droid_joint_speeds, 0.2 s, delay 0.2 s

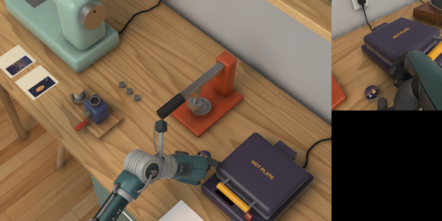R joints 20 40 -11 91 15 -58 89, 651 -371 76, 56 31 -77, 49 -87 1, 31, tips 16 15 108, 16 77 108, 6 44 74, -10 40 66, -21 39 59. Torso joints 675. Camera 98 -852 1378, 38 41 -83, 72 -70 -2

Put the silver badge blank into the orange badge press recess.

[0.20, -0.25, -0.16, -0.16, -0.32, -0.23, 0.11, 0.66, 0.000, 0.000, 0.000, 0.000, 0.000, 0.000, 0.000, 0.000, 0.000, 0.000, 0.000, 0.000, 0.000, 0.000, 0.000, 0.000]
